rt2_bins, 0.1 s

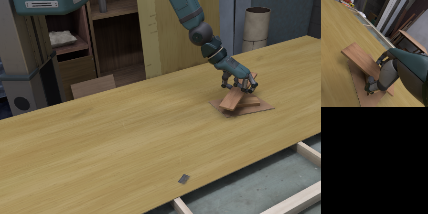R 710 -177 81, 12 14 -98, 86 -51 4, 28, tips 16 17 107, 16 76 108, 6 45 63. Camera 564 -1150 602, -11 85 -51, 99 10 -4

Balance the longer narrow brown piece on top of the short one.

0 129 127 125 128 129 128 219 128 128 128 128 128 128 128 128 128
